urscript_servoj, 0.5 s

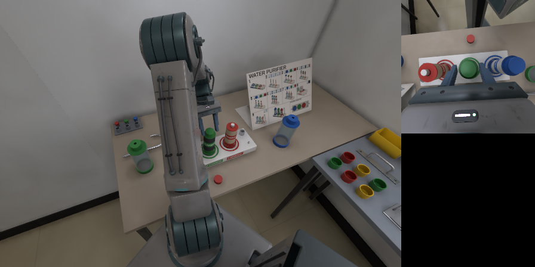R joints 39 32 -19 106 -3 68 -26, 261 -346 1030, -41 23 -88, 50 87 0, 52. Torso joints 601. Base. Head -52 49. Camera -28 88 1610, 40 -52 -75, -79 -61 0
servoj([0.6865, 0.5605, -0.3252, 1.8538, -0.0545, 1.1919, -0.4471])
rq_move(134)
set_torso([0.601])
set_base([0.000, 0.000, 0.0000])
set_head([-0.9098, 0.8552])

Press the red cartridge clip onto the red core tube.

servoj([0.6839, 0.3708, -0.3238, 2.0105, -0.1258, 1.0917, -0.5624])
rq_move(127)
set_base([0.000, 0.000, 0.0002])
set_head([-0.9082, 0.8549])
